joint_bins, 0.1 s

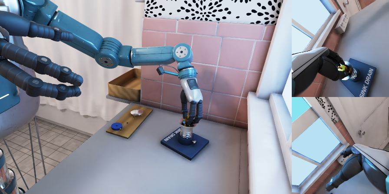R joints 40 -6 -31 134 -8 -109 112, 476 -20 395, 57 75 -33, 67 -66 -34, 96, tips 15 -12 123, 21 106 124, 4 106 125. L joints 49 34 -15 57 64 -76 -53, 584 375 110, 0 0 -100, -72 70 0, 20, tips 16 -29 125, 24 -63 125, 6 -64 125. Torso joints 371. Base. Camera 695 -228 469, -38 82 -43, 90 43 3

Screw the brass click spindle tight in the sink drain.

128 128 128 128 128 128 128 255 128 128 128 128 128 128 128 128 128 116 128 129 152 98 136 186 60 128 129 128 128 127 128 128 127 128 128 128 128 128
